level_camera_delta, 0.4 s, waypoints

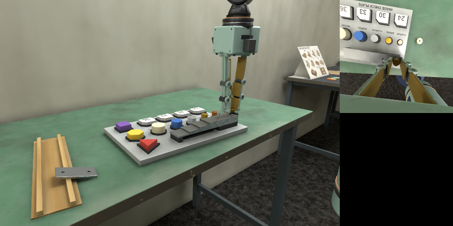R 201 212 752, 0 100 0, 82 0 57, 32. Base. Camera 1153, 0 31 95, 100 0 0

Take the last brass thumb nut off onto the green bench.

R500500500499501500482 B500500500
